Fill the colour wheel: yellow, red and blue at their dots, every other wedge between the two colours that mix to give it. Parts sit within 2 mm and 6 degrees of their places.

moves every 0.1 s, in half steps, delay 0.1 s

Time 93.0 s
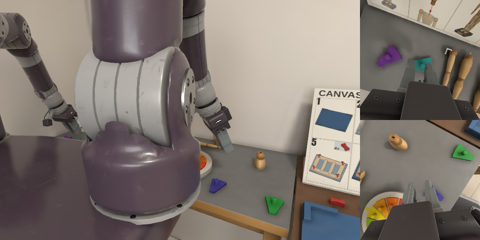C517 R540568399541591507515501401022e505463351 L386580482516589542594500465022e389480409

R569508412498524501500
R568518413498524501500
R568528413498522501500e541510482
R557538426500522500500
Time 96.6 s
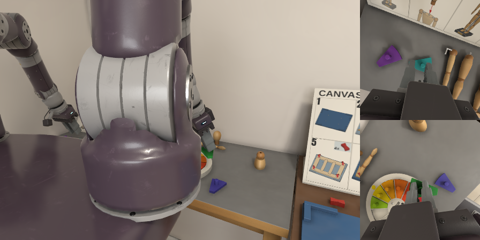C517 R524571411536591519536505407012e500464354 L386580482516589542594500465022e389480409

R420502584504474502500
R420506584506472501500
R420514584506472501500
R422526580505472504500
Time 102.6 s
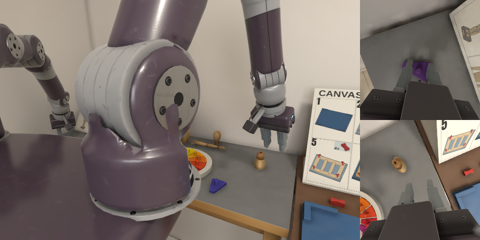C517 R573564394529590531573500432031e529453348 L368590493477589540587500550031e391493418

R541496475
hold
hold
R502496499500500500500
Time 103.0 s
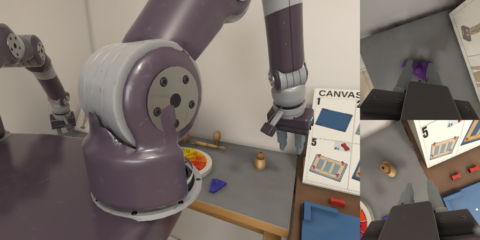C517 R580563391530590531573500432031e536452347 L368590493477589540587500550031e391493418

hold
hold
L500498497500500500469
R499498498
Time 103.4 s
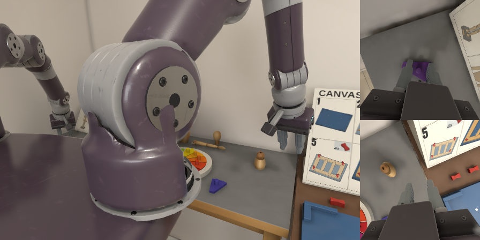C517 R580563391530590531573500432031e537452347 L368590493477589540587500550031e391493418

hold
hold
L502496499
L511482495500512500500
L525460487502528499500
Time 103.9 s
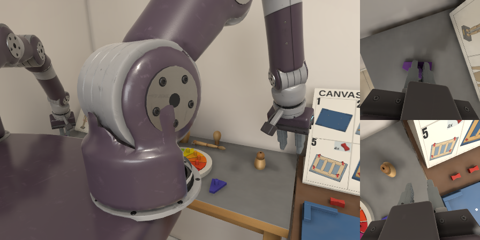C517 R580563391530590531573500432031e536452347 L368590493477589540587500550012e391493418

L544452472500538497500
L562456462500540497500
L571464458499540496500
L574468456498540497500
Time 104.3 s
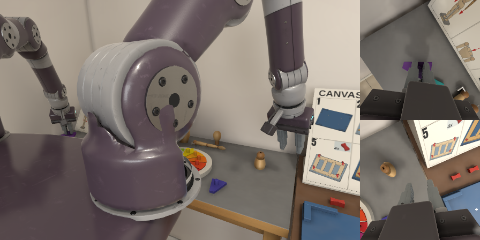C517 R580563391530590531573500432031e537452347 L377582488488588545596499527012e392480415

L574474456499540498500
L576478454500540497500
L576480452499540496500
L576482452499540496500
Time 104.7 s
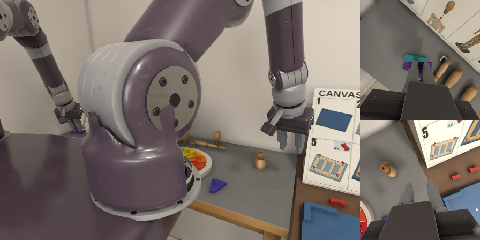C517 R580563391529590531573500432031e537452347 L392576479502589546600499499012e397472407

L576486452499540496500
L576486452498540497500
L575488450499540498500
L575490450499540498500
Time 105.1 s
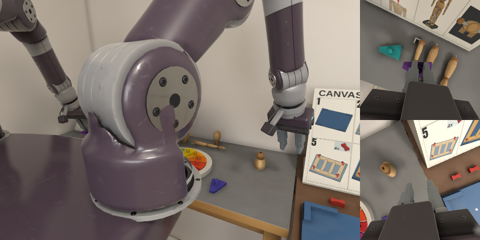C517 R580563391529590531573500432031e537452347 L409573469517589542595497470012e402470397

L577490449498540497500
L577490449498540497500
L575492450498540497500
L574494448498540497500
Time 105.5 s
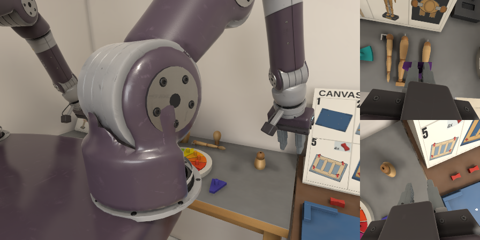C517 R580563391529590531573500432031e537452347 L425571458529589535582496443012e407468391

L575494447498540497500
L575494447498540497500
L573496447498540497500
L573498447498540497500
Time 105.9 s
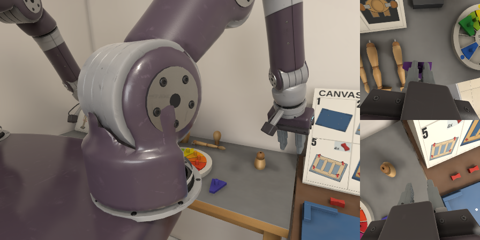C517 R580563391529590531573500432031e537452347 L442570447539589524562494422012e412467388

L574498448499540498500
L574500446499540498500
L573502447499540498500
L573502447496540498500
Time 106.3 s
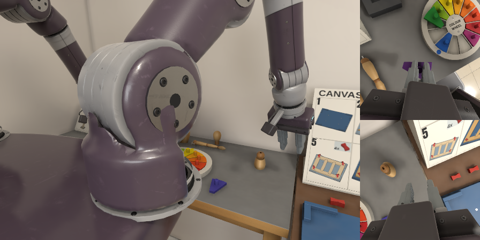C517 R580563391529590531573500432031e537452347 L458570436544589510537493407012e418467386

L571504445496540498500
L570506446497540500500
L570508446499540498500
L570512446498540497500
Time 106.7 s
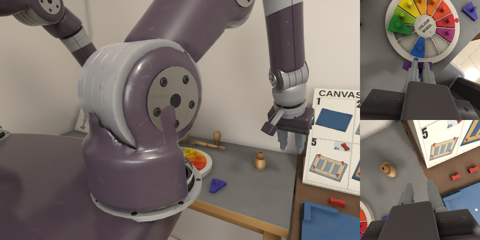C517 R580563391529590531573500432031e537452347 L473572425545589495508491401012e426469385

L567518449499538498500
L565524450497538500500
L554532455497540500500
L540542466499540498500
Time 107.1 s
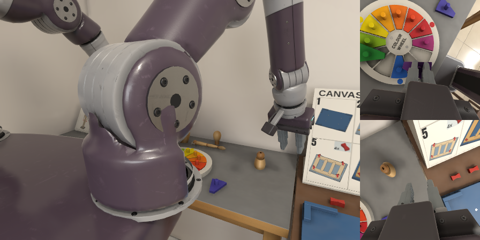C517 R580563391529590531573500432031e537452347 L488576414541589481479489403012e436474386

L522532479499528498500
L507512492
hold
hold
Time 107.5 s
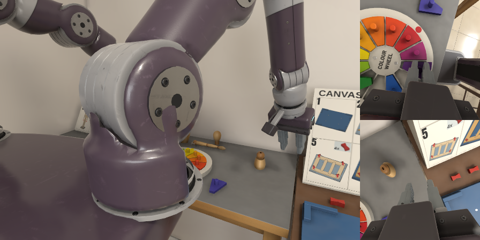C517 R580563391529590531573500432031e537452347 L494583410536589472460488409012e442481388

hold
hold
L498510501
L501520504
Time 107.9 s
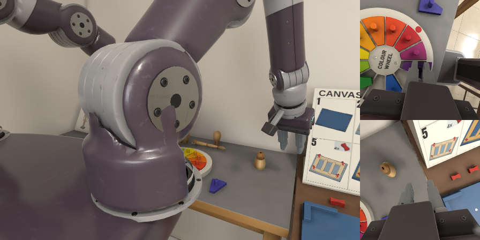C517 R580563391529590531573500432031e537452347 L494582410537589472460488409012e442481388

L503516508502500499500
L503506508505500496500
L501502504508500494500
L500504500512500493500
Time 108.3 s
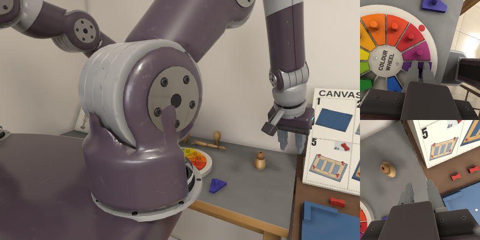C517 R580563391529590531573500432031e537452347 L494586411537589473460489409012e443484389

L498506497512500493500
L498506497511500495500
hold
L498500497502500499500
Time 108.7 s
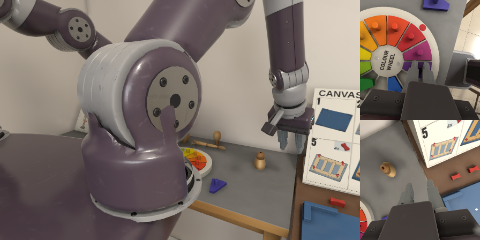C517 R580563391529590531573500432031e537452347 L494587411541589481460499409012e441484387

hold
hold
L499498498500500500511
hold
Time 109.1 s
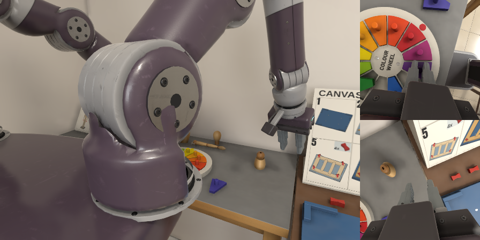C517 R580563391529590531573500432031e537452347 L494587411542589481460500409012e441483386

hold
hold
L499494498500502500500
L505474494500506500500
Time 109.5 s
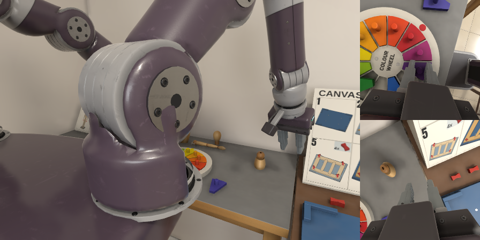C517 R580563391529590531573500432031e537452347 L494587411542589481459500409023e441483386

L518450487500510500500
L538442477500512500500
L556446469500512500500
L567458463500514500500
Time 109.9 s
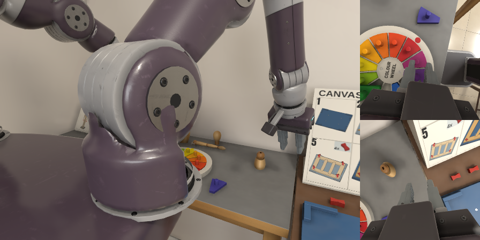C517 R580563391529590531573500432031e537452347 L500578407540589479453500412023e442478384

L573468461500514500500
L576478459500512500500
L578488460500512500500
L576504459500512500500
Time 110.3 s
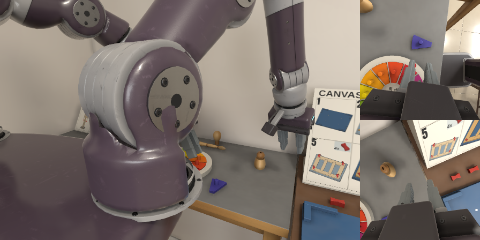C517 R580563391529590531573500432031e537452347 L517572399537590475445500417023e451477380

L572518462500512500500
L553534471500512497500
L531544482500512497500
L513532491
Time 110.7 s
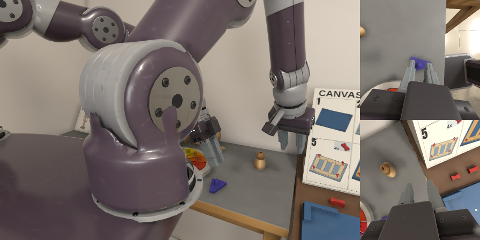C517 R580563391529590531573500432031e537452347 L531577392534590472437500422023e461485378

hold
hold
hold
hold
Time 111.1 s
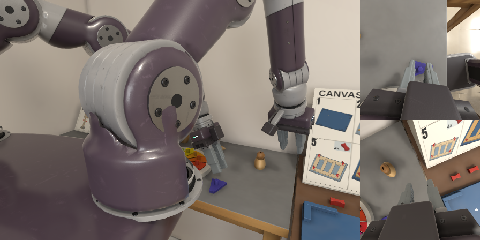C517 R580563391529590531573500432031e536451347 L532580391534590471435500424023e463489378

hold
hold
L496498501
hold
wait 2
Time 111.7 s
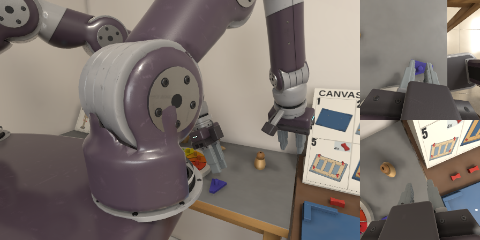C517 R580563391529590531573500432031e537452347 L532580392534590471436500424023e463489378

L494522495500500500508
L491546492
L494546492
L498530497
L497514500
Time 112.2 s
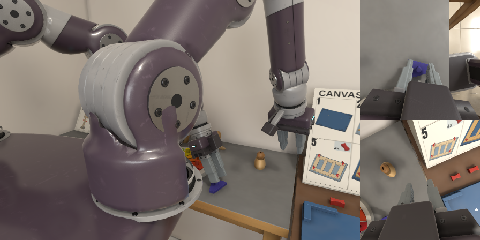C517 R580563391529590531573500432031e537452347 L531588391533590471436499424031e464494379

hold
L497498500
hold
L499498498500500500469
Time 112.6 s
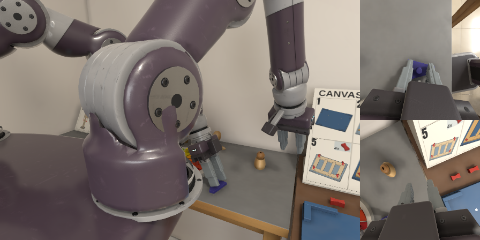C517 R580563391529590531573500432031e537451347 L531590391534590471436500424031e464495379

hold
hold
L497498500
L498496501502498499500
L498484507502484499500
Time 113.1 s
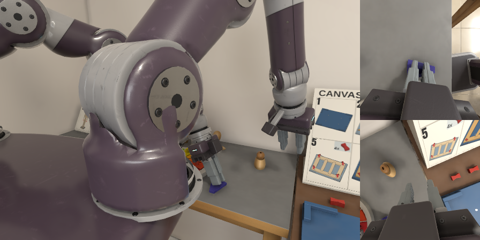C517 R580563391529590531573500432031e537452347 L531590391534590471436500424012e464496379

L498472511502470499500
L496468518500462500500
L495472524501462502500
L494476529503462500500
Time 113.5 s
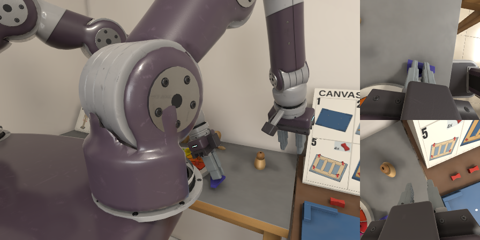C517 R580563391529590531573500432031e537452347 L531585393539590479451501413012e462490378

L491478532503462500500
L488480531502462499500
L488480531502462499500
L486482532503462500500
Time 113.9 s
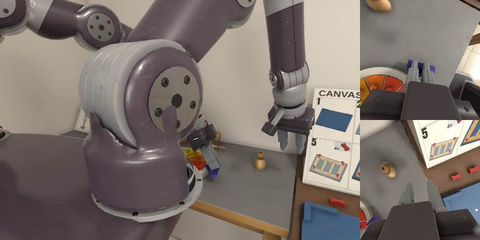C517 R580563391529590531573500432031e537452347 L530581400543590492478502402012e459484377

L485484533501462502500
L485486533501462502500
L484488532503462500500
L481488531503462500500
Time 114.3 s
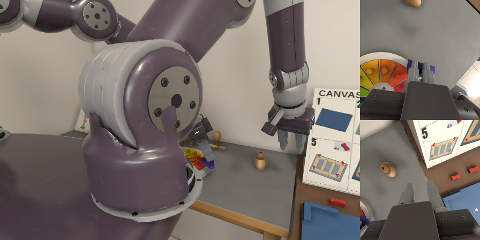C517 R580563391529590531573500432031e537452347 L527578408543590506507503400012e458479377

L478488531503460500500
L474488529502462503500
L473490527502462503500
L470492527501460502500
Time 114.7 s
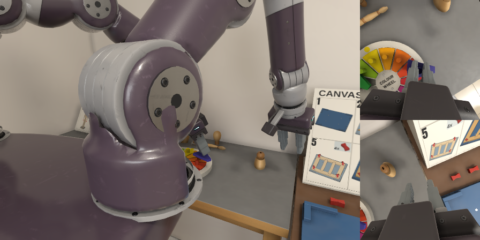C517 R580563391529590531573500432031e537452347 L523575415539590519536505407012e459473377

L467492526503460500500
L465492523504462502500e488502491
L463494520502462503500
L462494516502460503500
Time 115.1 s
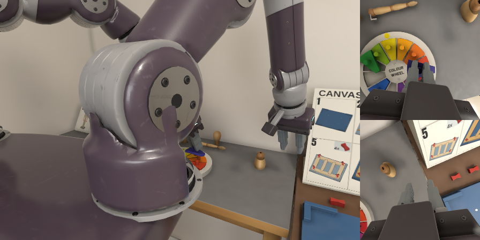C517 R580563391529590531573500432031e537452347 L517574420531590531561506421012e458471376

L459494512501460502500
L459498508501460502500
L459500505502462503500
L458500501502462503500
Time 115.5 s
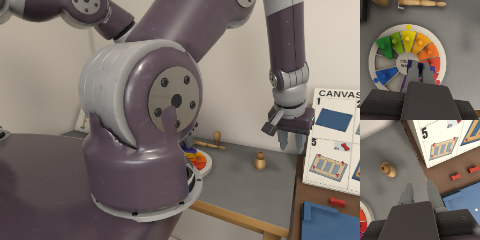C517 R580563391529590531573500432031e537452347 L508573423520590538581507442012e455472374

L457500499501460502500
L459502498500460503500
L459504495500462503500
L460506492500462503500
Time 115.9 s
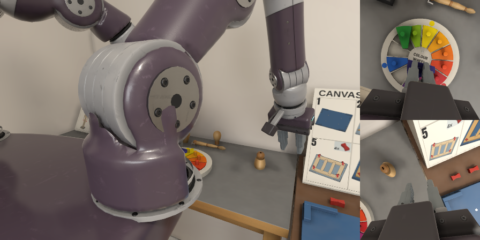C517 R580563391529590531573500432031e537452347 L500574423506590543594509468012e453474372

L460508492501462502500
L461510491501460502500
L463512490498462501500
L465516489498462501500
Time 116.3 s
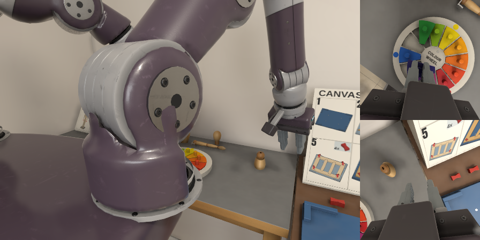C517 R580563391529590531573500432031e537452347 L492576422492590543599510497012e453475371

L467520489500462503500
L475524489500462503500
L481524491498466501500
L489516495500478500500
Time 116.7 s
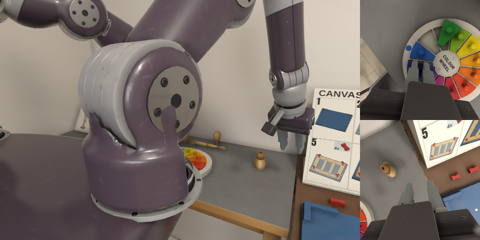C517 R580563391529590531573500432031e537452347 L485580420479590538596512526012e455479372

hold
hold
hold
hold
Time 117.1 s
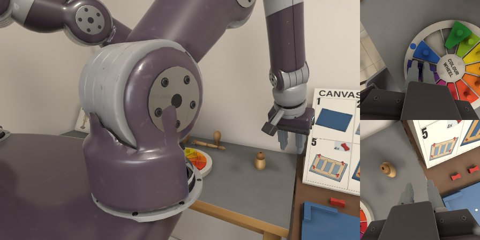C517 R580563391529590531573500432031e537452347 L484582419475590536593512535012e456481373

L501512502498498501500
L502522503
L506516505
L506504505502500496500
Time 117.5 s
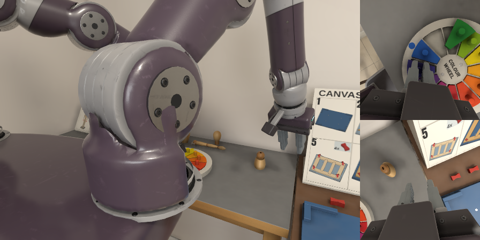C517 R580563391529590531573500432031e537452347 L485586420474590535593513536012e458484374

L502502503506500491500
L499504498508500487500
L498504497508500487500
L496504498505500489500
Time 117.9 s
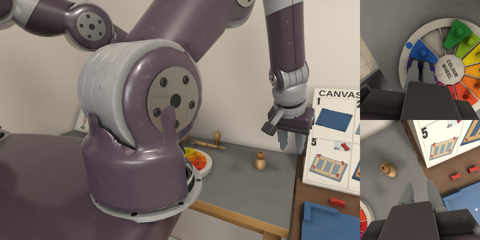C517 R580563390529590531573500432031e537452347 L485587420480590539593505536012e457484374

L496502498502500493500
hold
L499500498
hold
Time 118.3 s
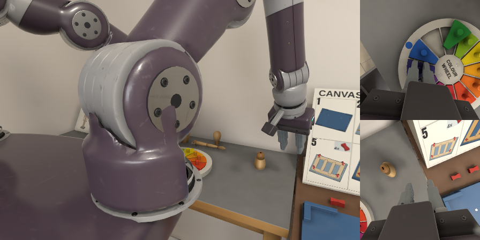C517 R580563391529590531573500432031e537452347 L485587420483590541593501536012e455484373

L499500498500500500511
hold
hold
hold
